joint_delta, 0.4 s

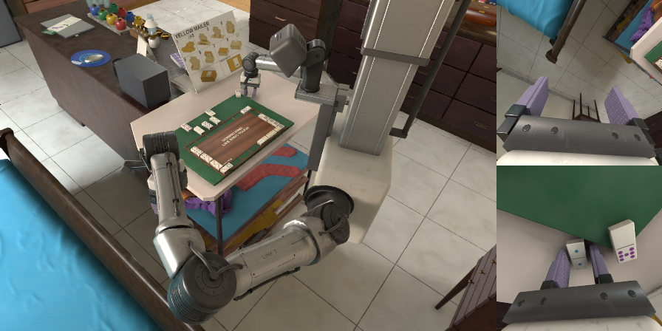R joints 73 67 -83 56 89 -80 -110, 515 -660 16, 0 0 -100, 99 16 0, 36. L joints 125 57 -103 113 114 -98 56, 438 281 303, 0 0 -100, 0 -100 0, 94. Torso joints 234. Base. Camera 90 761 1010, 20 -67 -72, -95 -31 3

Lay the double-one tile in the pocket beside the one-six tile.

R501500500501499499500482 B500500500
